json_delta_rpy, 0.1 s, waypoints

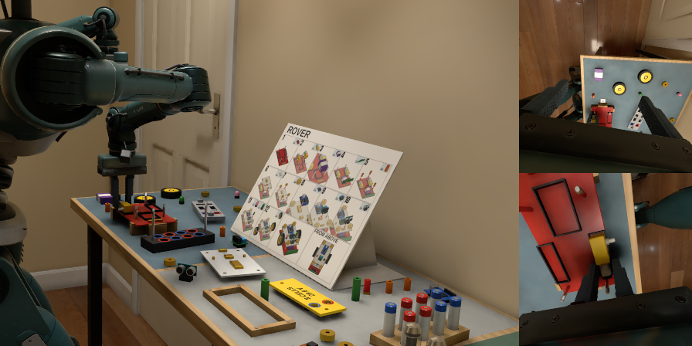R 287 162 49, 0 1 -100, -100 -2 0, 22. L 322 419 289, 1 -1 -100, 99 -16 1, 110. Base. Camera -204 -1395 471, 48 85 -20, 87 -48 5

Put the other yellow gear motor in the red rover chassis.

{"right": {"position": {"x": 0.0, "y": 0.0, "z": -0.1}, "rotation": {"roll": 0.1, "pitch": 0.5, "yaw": -0.2}}, "left": {"position": {"x": 0.1, "y": -0.1, "z": 0.9}, "rotation": {"roll": -0.1, "pitch": 0.0, "yaw": -0.7}}, "base": {"forward": -0.1, "left": 0.0, "turn_left": 0.0}}
